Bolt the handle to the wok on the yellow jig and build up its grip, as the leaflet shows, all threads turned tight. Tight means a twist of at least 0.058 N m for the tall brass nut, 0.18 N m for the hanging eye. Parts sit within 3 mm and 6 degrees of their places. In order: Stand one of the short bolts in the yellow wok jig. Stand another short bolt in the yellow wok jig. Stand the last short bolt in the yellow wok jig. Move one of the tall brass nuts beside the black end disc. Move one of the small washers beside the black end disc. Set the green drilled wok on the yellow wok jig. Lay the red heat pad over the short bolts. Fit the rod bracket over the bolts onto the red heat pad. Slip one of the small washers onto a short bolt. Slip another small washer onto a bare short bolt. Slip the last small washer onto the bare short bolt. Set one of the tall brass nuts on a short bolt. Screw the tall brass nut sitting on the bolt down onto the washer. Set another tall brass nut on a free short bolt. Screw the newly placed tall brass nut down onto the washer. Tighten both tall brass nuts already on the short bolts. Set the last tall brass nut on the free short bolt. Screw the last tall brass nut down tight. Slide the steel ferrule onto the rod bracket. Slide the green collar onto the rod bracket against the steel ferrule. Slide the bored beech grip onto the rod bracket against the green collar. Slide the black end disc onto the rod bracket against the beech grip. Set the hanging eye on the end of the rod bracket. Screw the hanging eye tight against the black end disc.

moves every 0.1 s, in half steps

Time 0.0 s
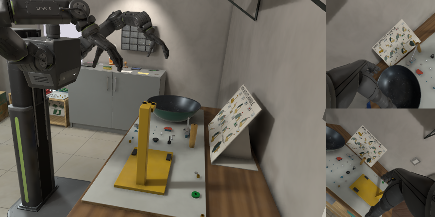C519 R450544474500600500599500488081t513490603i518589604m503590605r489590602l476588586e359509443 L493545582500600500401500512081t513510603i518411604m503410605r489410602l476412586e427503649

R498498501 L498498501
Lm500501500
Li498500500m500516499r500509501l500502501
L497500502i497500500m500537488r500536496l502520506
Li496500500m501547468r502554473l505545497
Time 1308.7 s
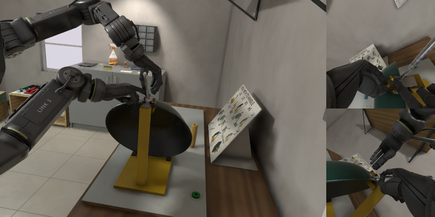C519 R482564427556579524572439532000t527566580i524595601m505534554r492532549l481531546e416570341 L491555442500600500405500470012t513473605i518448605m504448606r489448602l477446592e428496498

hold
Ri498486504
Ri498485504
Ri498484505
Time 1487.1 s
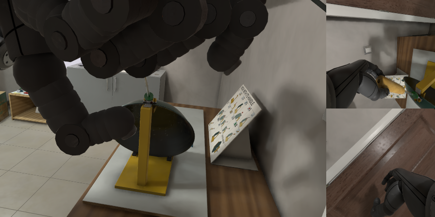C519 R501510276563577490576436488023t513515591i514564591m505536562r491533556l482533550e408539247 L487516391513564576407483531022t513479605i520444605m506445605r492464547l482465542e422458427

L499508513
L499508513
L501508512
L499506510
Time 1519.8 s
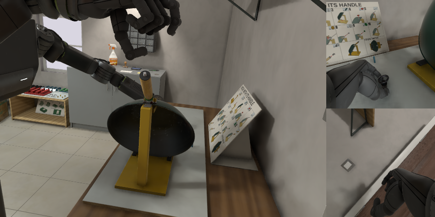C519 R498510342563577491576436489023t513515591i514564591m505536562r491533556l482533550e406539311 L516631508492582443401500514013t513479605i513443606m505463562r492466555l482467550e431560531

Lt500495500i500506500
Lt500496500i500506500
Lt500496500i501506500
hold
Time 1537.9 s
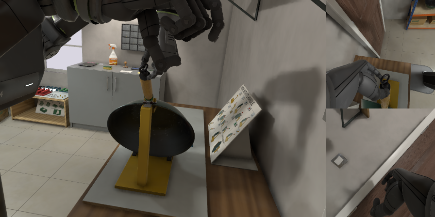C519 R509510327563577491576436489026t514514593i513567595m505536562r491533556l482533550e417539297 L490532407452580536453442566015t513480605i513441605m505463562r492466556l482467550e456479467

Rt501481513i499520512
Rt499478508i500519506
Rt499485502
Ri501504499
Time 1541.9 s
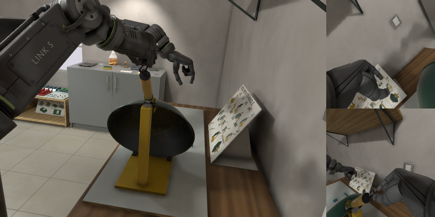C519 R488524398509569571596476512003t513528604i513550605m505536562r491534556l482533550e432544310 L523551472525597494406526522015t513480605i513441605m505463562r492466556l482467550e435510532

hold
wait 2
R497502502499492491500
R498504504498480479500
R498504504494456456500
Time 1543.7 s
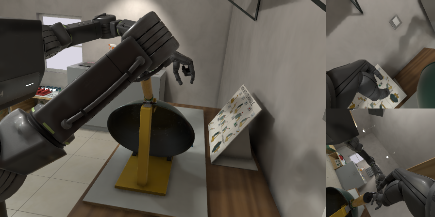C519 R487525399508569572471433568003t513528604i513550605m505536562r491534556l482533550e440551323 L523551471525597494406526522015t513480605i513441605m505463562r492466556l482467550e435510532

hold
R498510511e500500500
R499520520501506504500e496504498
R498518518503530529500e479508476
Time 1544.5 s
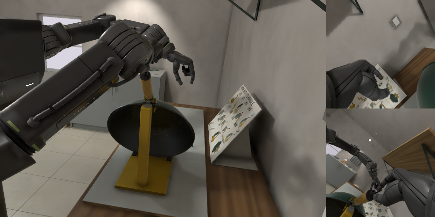C519 R488528402508571570526431567003t513528605i513551605m505536562r491534556l482533550e432550312 L523551472525597494406526522015t513480605i513441605m505463562r492466556l482467550e435510532

R495498496514586587500
R496498498513584585500t500501500
R498498497513586585500
R499496496513588588500i499498500
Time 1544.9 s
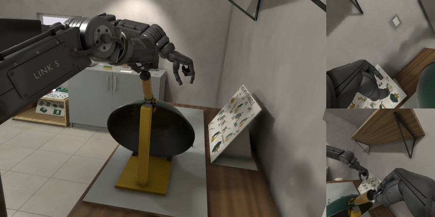C519 R487529402507570571582456536003t512528605i513552606m505536562r491534556l482533550e427536304 L523551472525597494406526522015t513480605i513441605m505463562r492466556l482467550e435510532

R501496494514592589500
R501496494512592590500e549434537
R499498496510592592500i500498499e543394543
R497498495510592592500e530362542
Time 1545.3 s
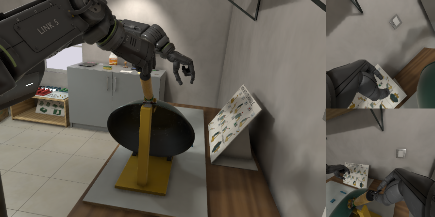C519 R488528402507569572600499491002t512529604i513550606m505536562r491534556l482533550e434526309 L523551472525597494406526522015t513480605i513441605m505463562r492466556l482467550e435510532

R494498494509592593500e516342549
R494498494509592593500i499501500e505342559
R494498494509592593500e498352569
R496496493508592591500i499502500e492366578
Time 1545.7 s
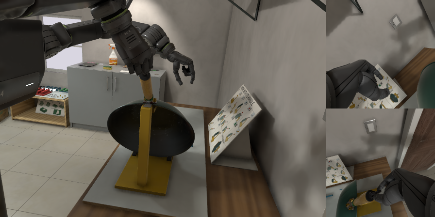C519 R488529402507569572561554442001t512529605i513548605m505536562r491534556l482533550e436500318 L523551472525597494406526522015t513480605i513441605m505463562r492466556l482467550e435510532

R496494493508590591500i499503501e489382584
R495494496508570569500e492416570
R496492498505540540500
R496488491501510509500t502501500e489476512
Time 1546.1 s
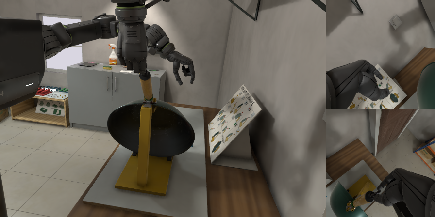C519 R488528402509569571504571430004t511527605i513552606m505536562r491534556l482533550e434484329 L523551472525597494406526522015t513480605i513441605m505463562r492466556l482467550e435510532

R496480479498490489500e477478491
R496480476496464462500e469490468
R495486482492436433500t503502499
R496494491490414413500t501501500i500499500
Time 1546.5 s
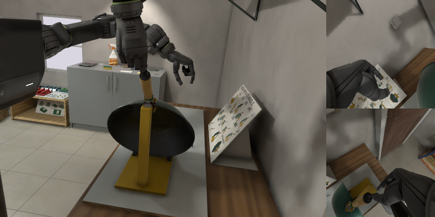C519 R488526399509569571527567431003t513528605i513551606m505536562r491534556l482533550e429482325 L523551472525597494406526522015t513480605i513441605m505463562r492466556l482467550e435510532

R496496498488404402500
R497498499488402400500t499500500e461548420
R497498499490402398500t499500500
R496498501490402398500
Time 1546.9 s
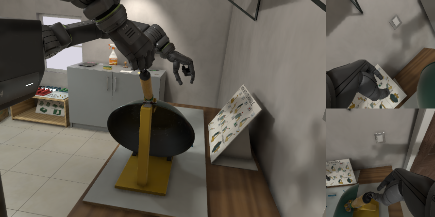C519 R488525399508570571588528462002t513529605i513550606m505536562r491534556l482533550e423489312 L523551472525597494406526522015t513480605i513441605m505463562r492466556l482467550e435510532

R494500499488402400500e470576433
R496500498490414408500
R496500498492428423500
R496500498494440437500
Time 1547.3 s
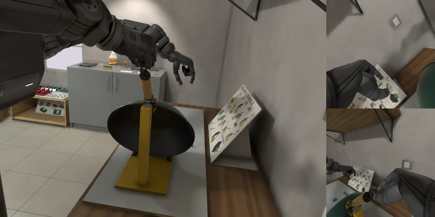C519 R488525399508570571598480508002t513528605i513550606m505536562r491534556l482533550e418500303 L523551471525597494406526522015t513480605i513441605m505463562r492466556l482467550e435511532

R497500499495446446500e506554484
R500500500494446444500
R500498500495444441500
R501498497495442438500
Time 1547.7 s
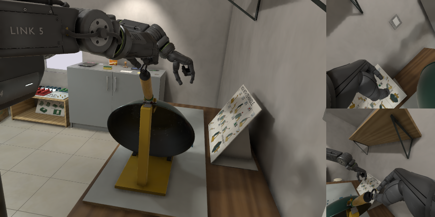C519 R488525399508570571574449543002t513528605i513550606m505536562r491534556l482533550e421513300 L523551472525597494406526522015t513480605i513441605m505463562r492466556l482467550e435510532

R498498497494432430500
R496498498492418416500
R494498499493406406500
R494498499493402399500
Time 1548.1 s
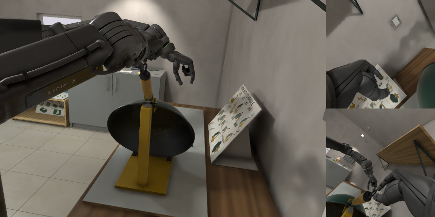C519 R488525399508571570531431566002t513528605i513550606m505536562r491534556l482533550e429536306 L523551471525597494406526522015t513480605i513441605m505463562r492466556l482467550e435510532

R496498501496420418500e567536576
R496500501497450449500
hold
hold
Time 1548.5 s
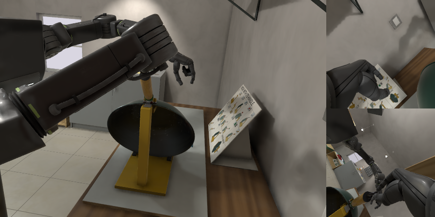C519 R488525399509569572471432568002t513528605i513550606m505536562r491534556l482533550e437541314 L523551472525597494406526522015t513480605i513441605m505463562r492466556l482467550e435510532

hold
hold
R499510510
R500520522499504506500
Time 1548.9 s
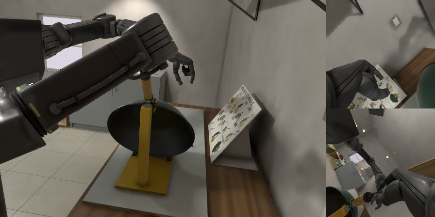C519 R488525399509569572471433568002t513528605i513550606m505536562r491534556l482533550e438541315 L523551471525597494406526522015t513480605i513441605m505463562r492466556l482467550e435510532

R499520520503530529500
R498510511505558559500
R498504501508580581500i500500499e439468430
R498500497513586588500
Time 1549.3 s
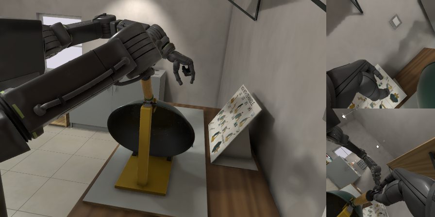C519 R488528402508571570508429570003t512528605i513551606m505536562r491534556l482533550e432540309 L523551472525597494406526522015t513480605i513441605m505463562r492466556l482467550e435510532

R498500497513580580500e445394438
R499498498512572572500i500499500
R499498498509564564500
R499496496509554554500
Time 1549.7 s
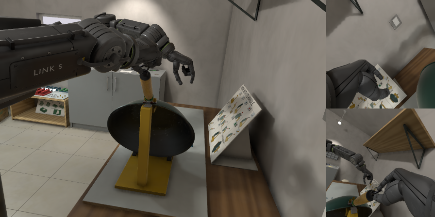C519 R488529402508570571565442550003t512528605i513551605m505536562r491534556l482533550e424519301 L523551471525597494406526522015t513480605i513441605m505463562r492466556l482467550e435510532

R496498493508544545500e469358516
R496498493507538539500e481420515
R497498495503536537500
R499498496504538538500t501501499
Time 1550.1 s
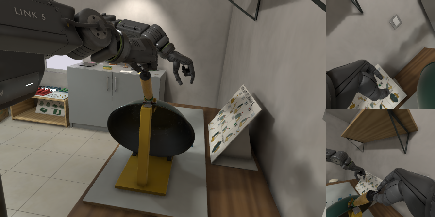C519 R488528402508569572585457532003t512528605i513551606m505536562r491534556l482533550e420502303 L523551472525597494406526522015t513480605i513441605m505463562r492466556l482467550e435510532

R499498496505550552500
R499498496509568568500i499498499
R498498497509582583500e525456538
R498498497511590589500
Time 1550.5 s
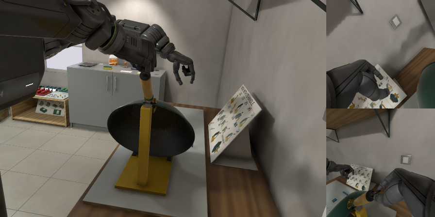C519 R488528402508569572599487502002t513528604i513550605m505536562r491534556l482533550e423500306 L523551472525597494406526522015t513480605i513441605m505463562r492466556l482467550e435510532

R497500495510590592500t500499501e530432564
R495500496510590592500t501504499i501496499r500500499l500500499
R493500497509590593500t501506499i501495499m500500498r500500497l501500498e530436578
R493500497509590593500m500500497e528442582
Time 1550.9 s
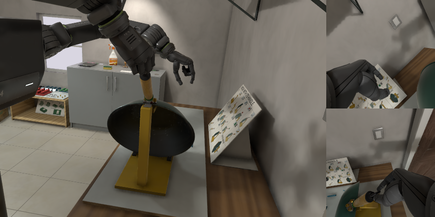C519 R488529402509569572573545448002t512528604i514548605m505536562r492534555l482533549e428489317 L523551472525597494406526522015t513480605i513441605m505463562r492466556l482467550e435510532

R494498499509590593500i500496499l501500498e518434589
R494496499509586590500m500500497r500500498l500500498e519446586
R494494499507564568500t502503499i500499499l500500498
R496494498504536538500t502502500i500499500r500501498l500501499
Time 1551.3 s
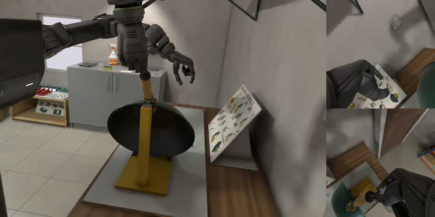C519 R488528402509570571511571430000t511529604i514548605m505537558r492534552l482533547e431480330 L523551472525597494406526522015t513480605i513441605m505463562r492466556l482467550e435510532

R495490489501508509500t502501500i500499500r500501500
R494480477498488487500i500499500m500500501l500500501
R494480477496460457500t502501500i500499500m500500502r500500501
R496486483492434431500t502501500r500500501
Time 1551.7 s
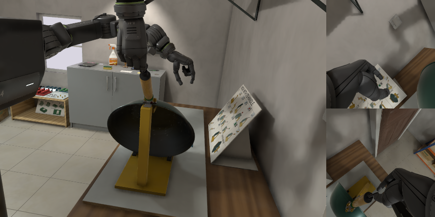C519 R488527400509570571509571430001t512529604i514548605m505536558r492534552l482534547e429479328 L523551472525597494406526522015t513480605i513441605m505463562r492466556l482467550e435510532

R497494492491414410500t500499500i499503500m500500504r500499503l500499502e456516431
R498498497488404402500m500500503e457528425
R497498499488402400500i500502500r500500502
R494498499488402400500r500500501l500500501
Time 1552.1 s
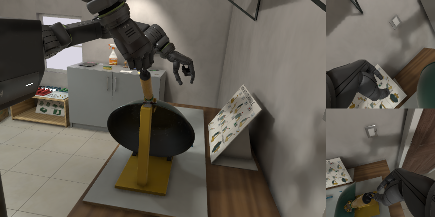C519 R488526399509570571571546447002t513529604i513550605m505536562r492533555l482533549e422483316 L523551472525597494406526522015t513480605i513441605m505463562r492466556l482467550e435510532

R494498499490402398500
R494498499488402400500e476578432
R496500498490416413500
R496500498492434431500e487540470
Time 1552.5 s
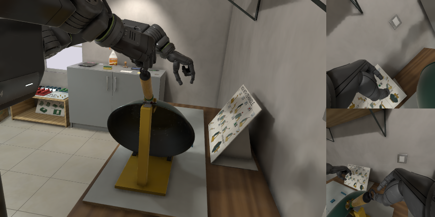C519 R488525399508570571599485503002t513529604i513550605m505536562r492534555l482533550e418495305 L523551471525597494406526522015t513480605i513441605m505463562r492466556l482467550e435510532

R497500499495448446500
R496500501495454453500
R498500501496456455500
R500500500496452450500
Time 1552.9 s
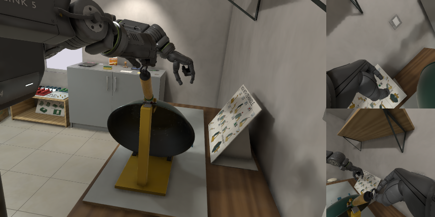C519 R487525399508570571585458532002t513529604i513550605m505536562r492534555l482533550e417499302 L523551472525597494406526522015t513480605i513441605m505463562r492466556l482467550e435510532

R501500497494446444500
R498500494494440437500
R497498495493428425500
R494498499493414413500
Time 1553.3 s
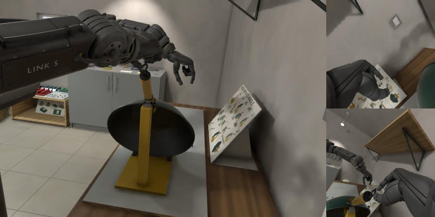C519 R488526399508571570551436558002t513529604i513550605m505536562r492534555l482533550e424526301 L523551471525597494406526522015t513480605i513441605m505463562r492466556l482467550e435510532

R494498499493404403500e573604574
R494498499493404403500
R494498499497428427500
R496498501
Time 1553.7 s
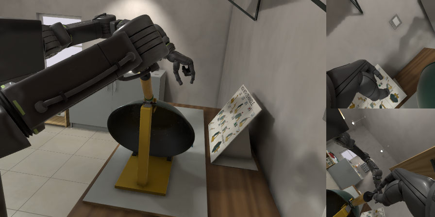C519 R488525399509569572480431569002t513529604i513550605m505536562r492534555l482533550e436540312 L523551471525597494406526522015t513480605i513441605m505463562r492466556l482467550e435510532

R494500499499484484500
R494498499
hold
hold
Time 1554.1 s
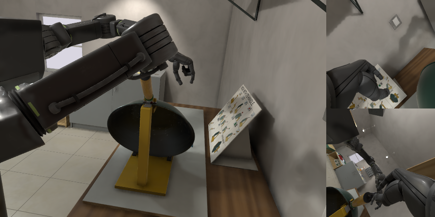C519 R487525399509569572471433568002t513529604i513550605m505536562r492534555l482533550e437540314 L522551471525597494406526522015t513480605i513441605m505463562r492466556l482467550e435510532

R501512512
R502520521499504506500
R501520519503530529500
R498510511505558559500e459490453
